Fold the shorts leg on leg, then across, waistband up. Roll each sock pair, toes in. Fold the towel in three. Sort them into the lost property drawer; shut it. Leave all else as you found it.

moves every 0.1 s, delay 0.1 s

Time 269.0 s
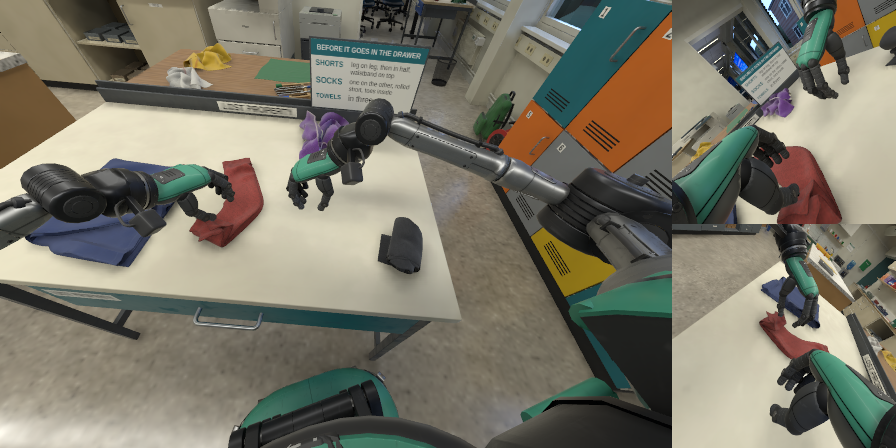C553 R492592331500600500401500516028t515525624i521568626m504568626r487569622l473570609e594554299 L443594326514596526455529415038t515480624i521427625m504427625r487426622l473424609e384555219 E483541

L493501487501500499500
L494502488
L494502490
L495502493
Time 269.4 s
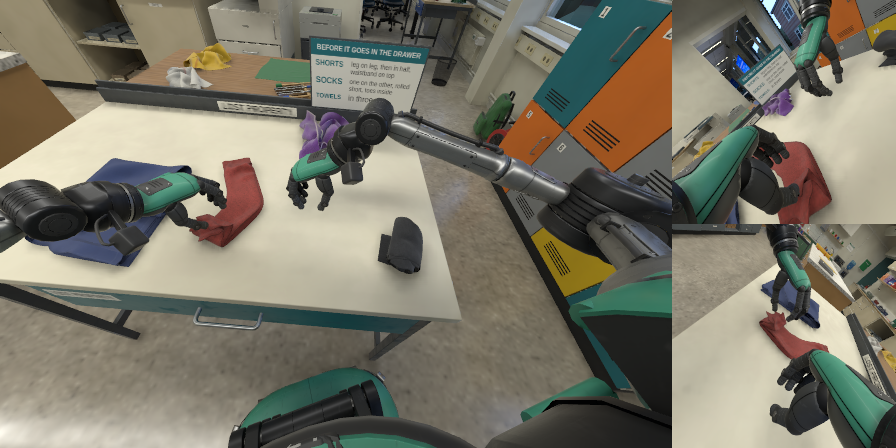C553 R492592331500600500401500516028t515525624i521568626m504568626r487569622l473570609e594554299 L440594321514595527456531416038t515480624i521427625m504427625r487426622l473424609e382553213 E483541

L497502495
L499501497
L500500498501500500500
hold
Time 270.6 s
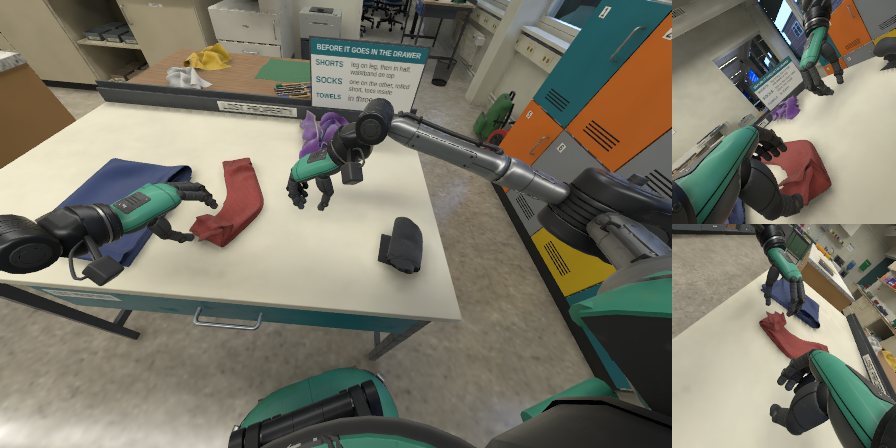C553 R492592331500600500401500516028t515525624i521568626m504568626r487569622l473570609e594554299 L435595318522589541458546422065t515493624i521413625m504413625r487413622l473412610e381550203 E483541

L497507501507499496500
L500509503504499498500
L502510505503500499500
L504508505502500499500
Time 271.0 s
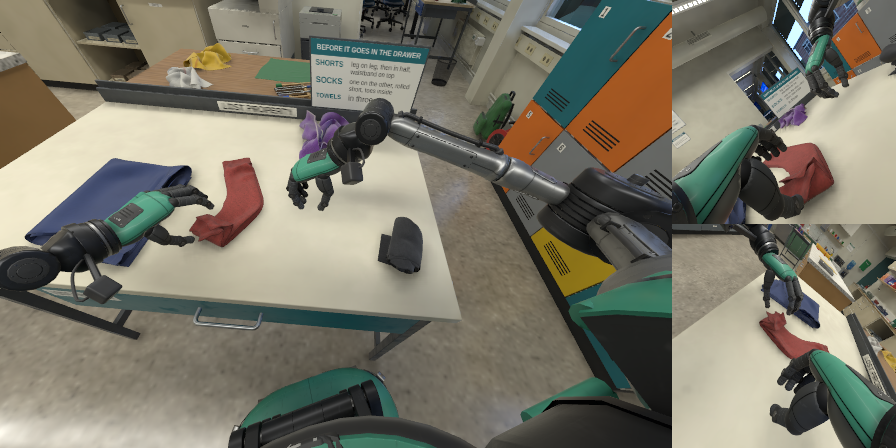C553 R492592331500600500401500516028t515525624i521568626m504568626r487569622l473570609e594554299 L434598319526583549461556427065t515493624i521413625m504413625r487412622l473414610e382552203 E483541

L504503506501500499500
L504499507
L505499508
L506499509e500499511
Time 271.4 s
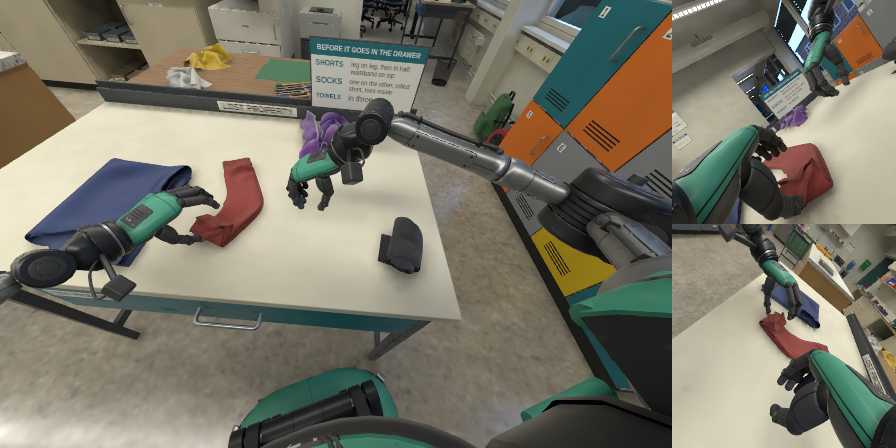C553 R492592331500600500401500516028t515525624i521568626m504568626r487569622l473570609e594554299 L436599322527582550461557428065t515493624i521413625m504413625r487412622l473414610e382555205 E483541

L506499510e500498512
L505499510e501501510
L506499509
L505498509
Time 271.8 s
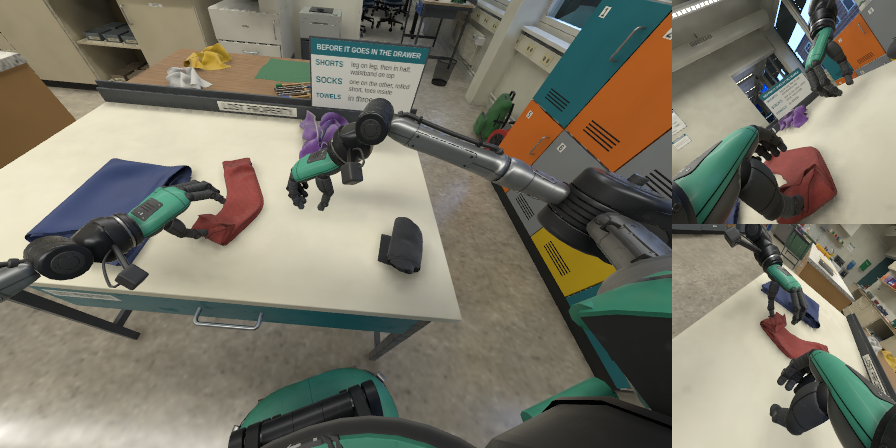C553 R492592332500600500401500516028t515525624i521568626m504568626r487569622l473570609e594554299 L438599326527582550462557427065t515493624i521413625m504413625r487412622l473414610e383555210 E483541

L505499509
L505498509
L506498509
L506499509
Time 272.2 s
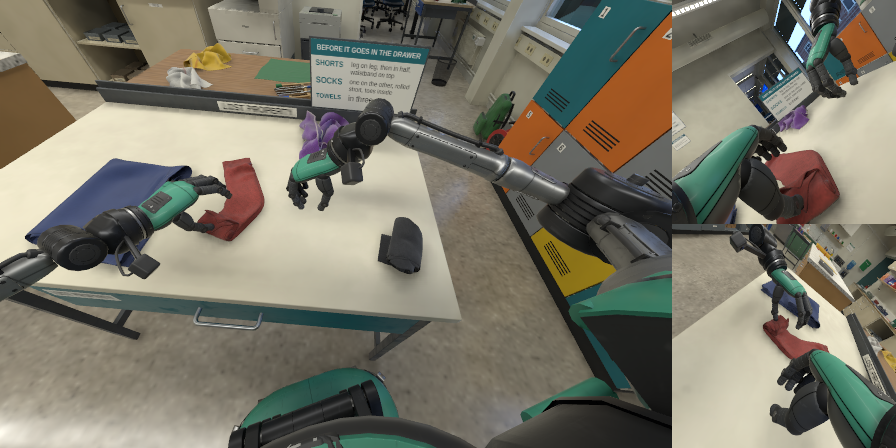C553 R492592331500600500401500516028t515525624i521568626m504568626r487569622l473570609e594554299 L440599330527582550462557427065t515493624i521413625m504413625r487412622l473414610e384558213 E483541

L506499508
L505499508
L505499508
L505500509
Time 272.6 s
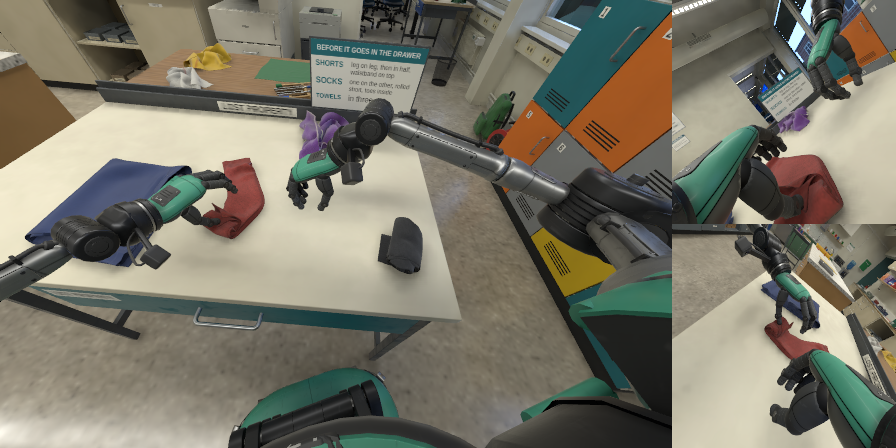C553 R492592331500600500401500516028t515525624i521568626m504568626r487569622l473570609e594554299 L443599333527582550462557427065t515493624i521413625m504413625r487412622l473414610e386561217 E483541

L506501508
L506503508
L506504508
L505504507
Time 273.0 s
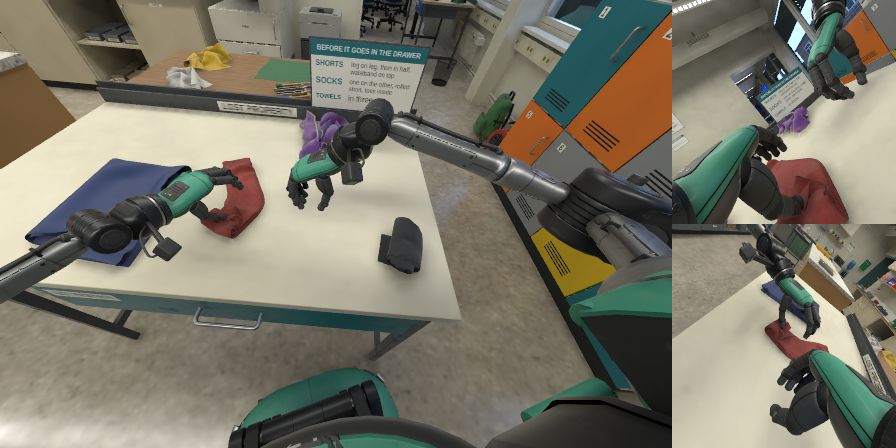C553 R492592331500600500401500516028t515525624i521568626m504568626r487569622l473570609e594554299 L445599337527582550462557427065t515493624i521413625m504413625r487412622l473414610e388564220 E483541

L504503506
L503502504
L502502503
L501501502t500501501
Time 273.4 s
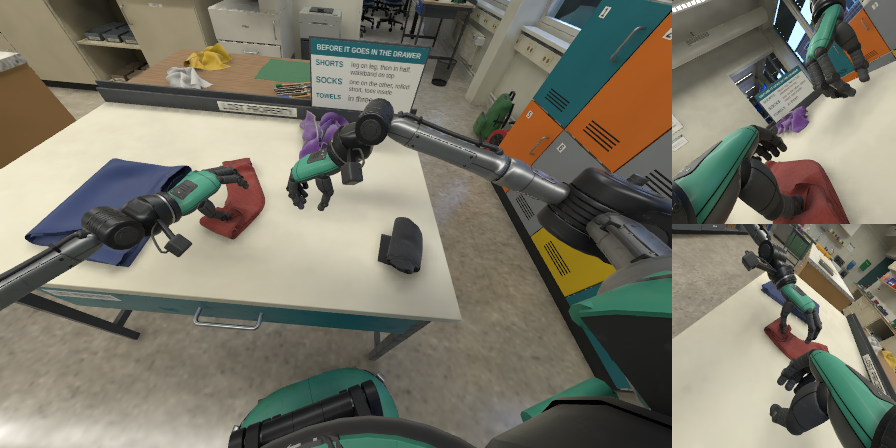C553 R492592331500600500401500516028t515525624i521568626m504568626r487569622l473570609e594554299 L447601339527582550462557427065t515493624i521413625m504413625r487412622l473414610e389565222 E483541

hold
hold
hold
L500500500500501500500
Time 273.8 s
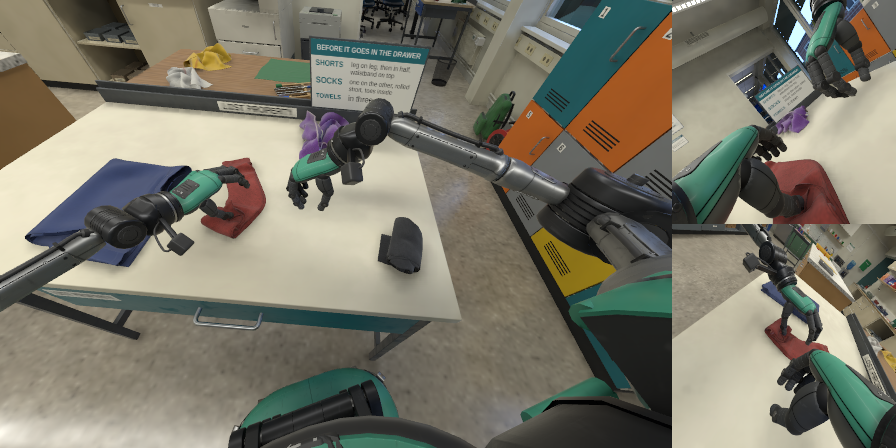C553 R492592332500600500401500516028t515525624i521568626m504568626r487569622l473570609e594554299 L447601340527582550462557427066t515494625i521413625m504413625r487412622l473414610e389565222 E483541

hold
hold
hold
L501497500t499499499i500504500m500503500r500502500l499498499
L501493501499500501500t500494499i500509500m500508500r500508500l499503499
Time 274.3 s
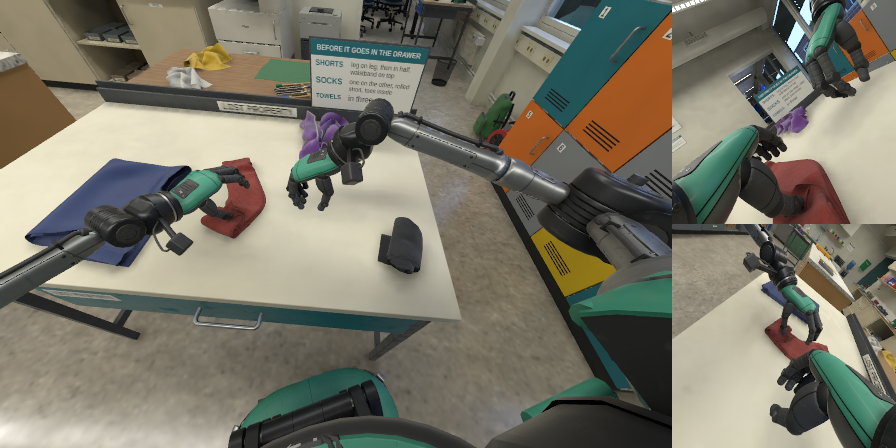C553 R492592332500600500401500516028t515525624i521568626m504568626r487569622l473570609e594554299 L447601340527582550461557427066t515494625i521413625m504413625r487412622l473414610e389564223 E483541

L502489502497500502500t500489500i500512500m500512500r500512500l499507499
L502486502495499503500t500489500i500505500m500505500r500510500
L501488501495499503500t500496500i500504500m500505500l500502499
L500491500496500503500t500497500l500502500
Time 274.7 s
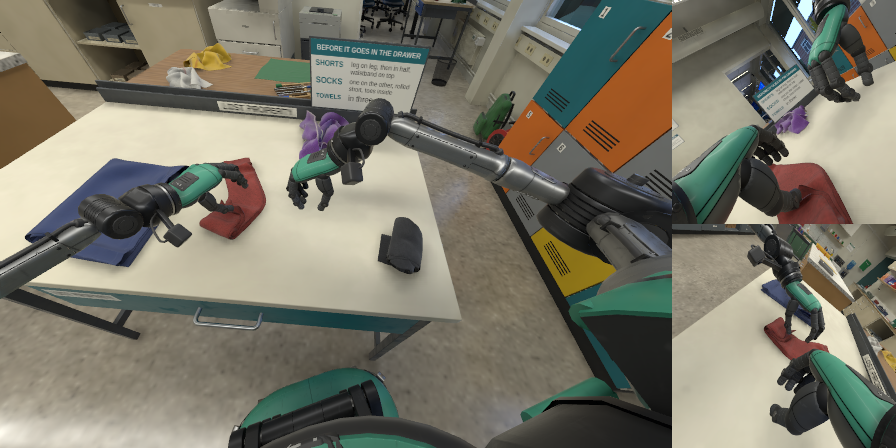C553 R492592331500600500401500516028t515525624i521568626m504568626r487569622l473570609e594554299 L447597340524585546460552424045t515483624i521424625m504423625r487424622l472421609e389564224 E483541

L499493497497500503500t500498500m500502500r500504500l500506500
L498495494497500502500t501486498i500507499m500504499r500505500l500507500
L495497491497500501500t500499500i500501500m500501500r500499500l500499500
L494497489497500501500i500499500
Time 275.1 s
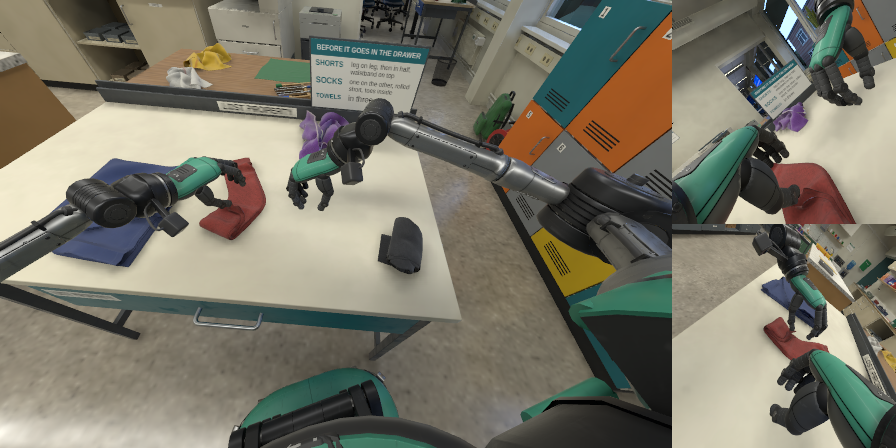C553 R492592331500600500401500516028t515525624i521568626m504568626r487569622l473570609e594554299 L446594338522588542459547422032t516475624i521429625m504427625r487429622l472427609e388562224 E483541

L493497486497500502500
L492498483497500502500m500499500
L490498480497500502500
L489499478497500501500
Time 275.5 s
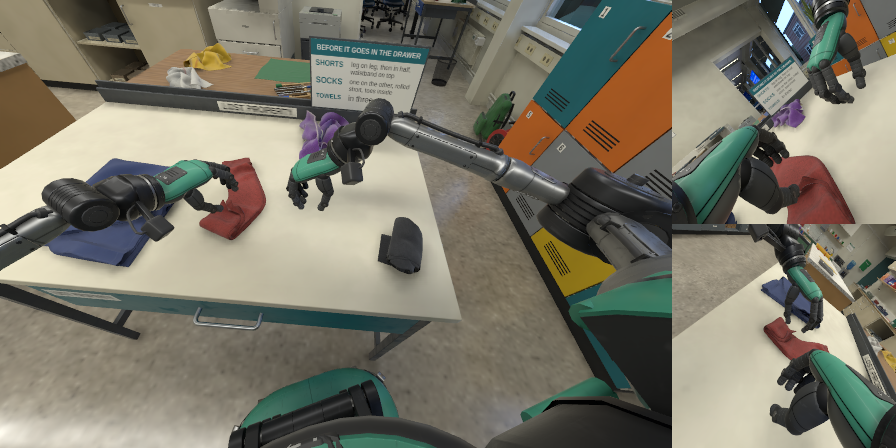C553 R492592331500600500401500516028t515525624i521568626m504568626r487569622l473570609e594554299 L444594333520590539458543420039t515480624i521426625m504426625r487425622l472423609e386559220 E483541

L489499478497500501500
L490499480497500501500
L491499484
L494499489498500501500
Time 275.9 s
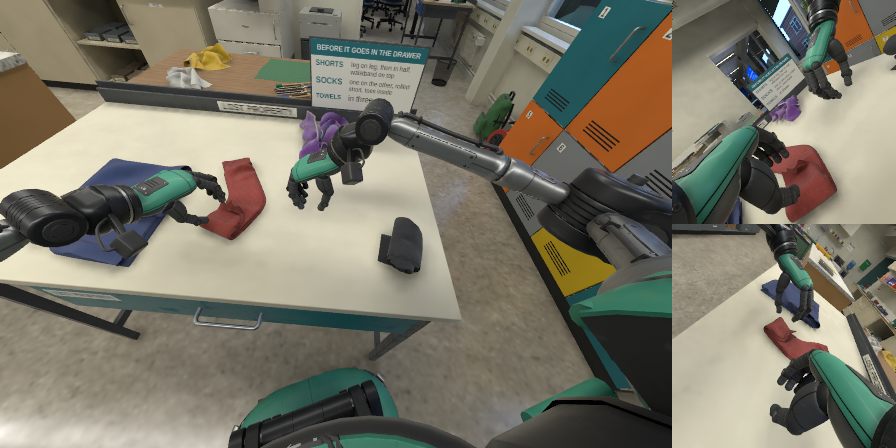C553 R492592332500600500401500516028t515525624i521568626m504568626r487569622l473570609e594554299 L439593324518592535457539419040t515481624i521426625m504426625r487425622l472423609e383555212 E483541

L497500494
hold
hold
hold
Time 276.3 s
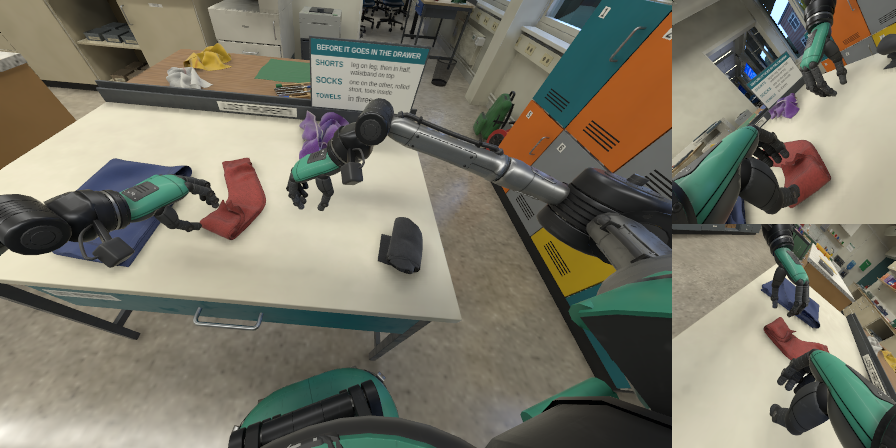C553 R492592331500600500401500516028t515525624i521568626m504568626r487569622l473570609e594554299 L438593321517593533457538418040t515481624i521426625m504426625r487425622l472423609e382553210 E483541

L500501498502500499500
L500503497503499498500
L499507496505498497500
L499508496507498497500
L499510496508497496500
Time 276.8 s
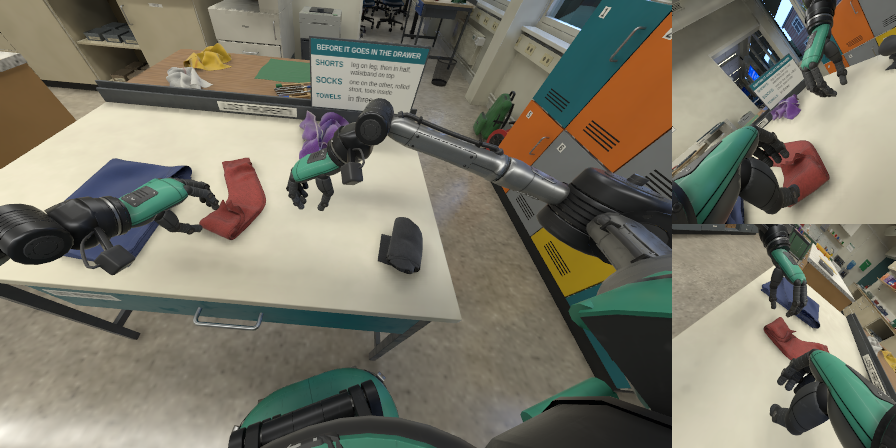C553 R492592331500600500401500516028t515525624i521568626m504568626r487569622l473570609e594554299 L438595320519590539460543419040t515481624i521426625m504426625r487425622l472423609e382553206 E483541

L500511496509497495500
L501512497509497495500
L500512498509497495500
L501512499507498496500
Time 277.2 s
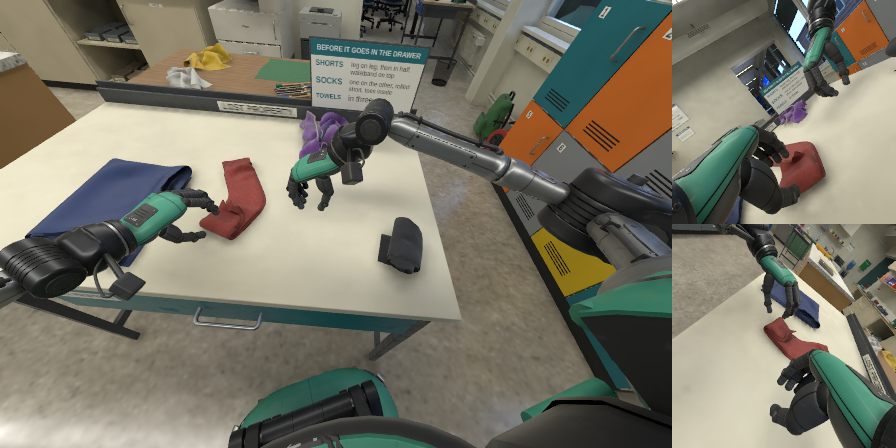C553 R492592332500600500401500516028t515525624i521568626m504568626r487569622l473570609e594554299 L438599319523583551466556424040t515481624i521426625m504426625r487425622l472423609e384559201 E483541

L501511501506499498500
L502509504505499499500
L501508504503499499500
L502506504502500499500
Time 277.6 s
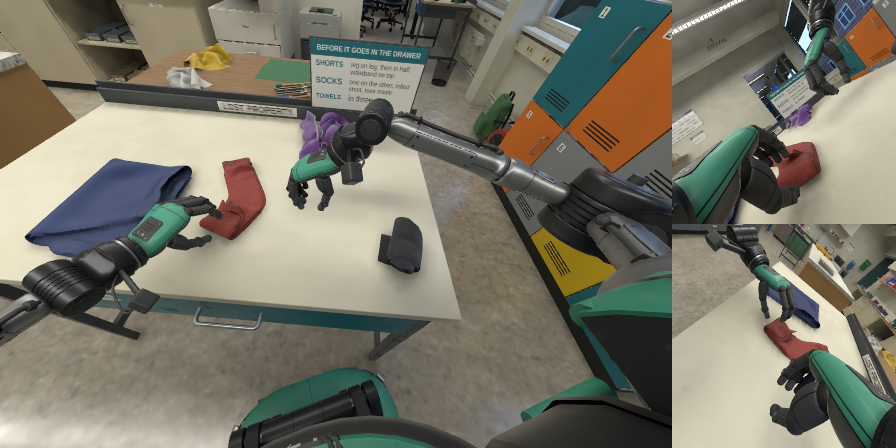C553 R492592331500600500401500516028t515525624i521568626m504568626r487569622l473570609e594554299 L438604320524578558469563428040t515481624i521426625m504426625r487425622l472423609e387565200 E483541

L501504503502500499500
L501502502
hold
hold
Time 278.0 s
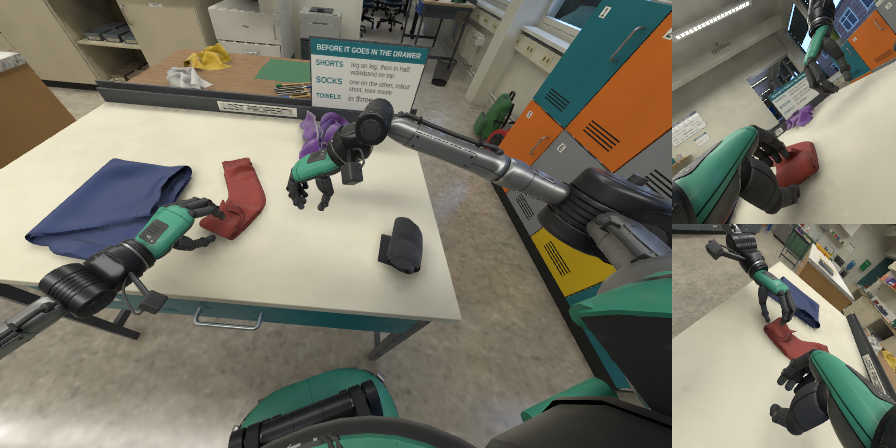C553 R492592331500600500401500516028t515525624i521568626m504568626r487569622l473570609e594554299 L439605321525576559470565430040t515481624i521426625m504426625r487425622l472423609e388567200 E483541

hold
Lt500495500i500504500m500505500r500506500l500505500
L501501501
Lt500495500m500505500r500506500l500505500
L501501501t500496500i500504500m500505500r500506500l500505500
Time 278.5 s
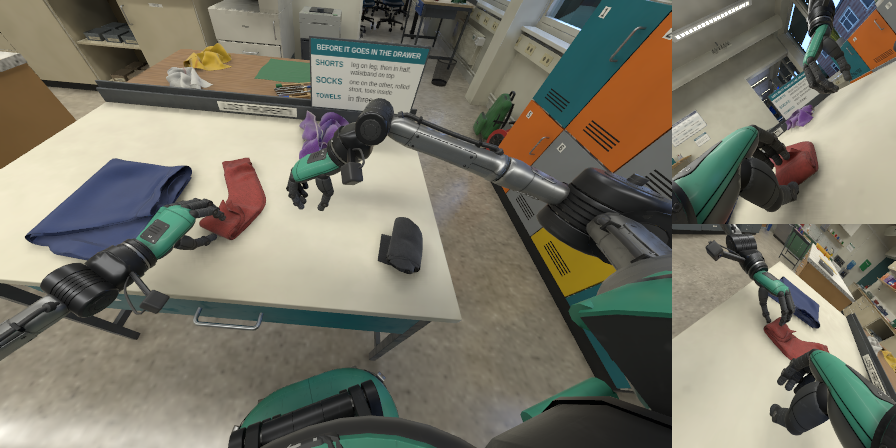C553 R492592331500600500401500516028t515525624i521568626m504568626r487569622l473570609e594554299 L439605322525576559470564430031t515476624i521430625m504431625r487431622l472428609e388568200 E483541

L500502501t500496500m500505500r500506500l500505500
L500502501t500496500i500504500m500505500r500506500l500505500
L500501501t500496500i500504500m500505500r500506500l500505500
L501501501t500496500m500505500r500506500l501506500
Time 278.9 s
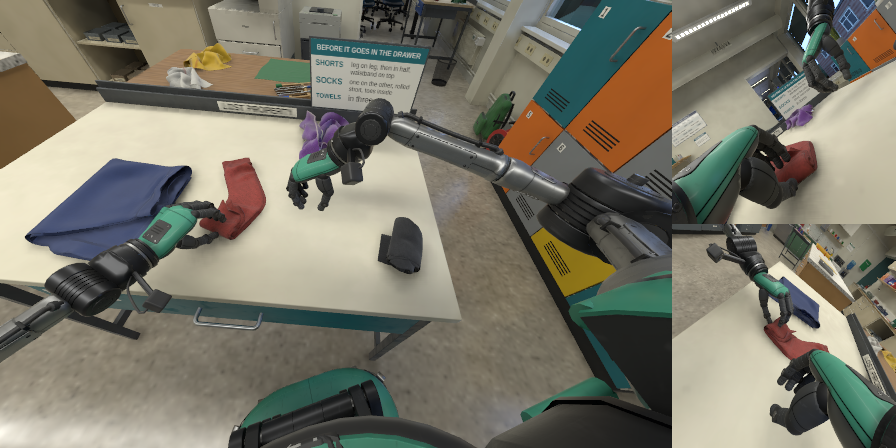C553 R492592331500600500401500516028t515525624i521568626m504568626r487569622l473570609e594554299 L439606322525576559470564430020t515471624i521435625m504437625r487439622l472434609e388568201 E483541

L501501502t500496500i500504500m500505500r500506500l501506500
L501501502t500495500i500504500m500505500r500506500l500506500
L500501501t500495500i500504500m500505500r500506499l500505500
L501501501t500495500i500504500m500506500r500506499l500505500
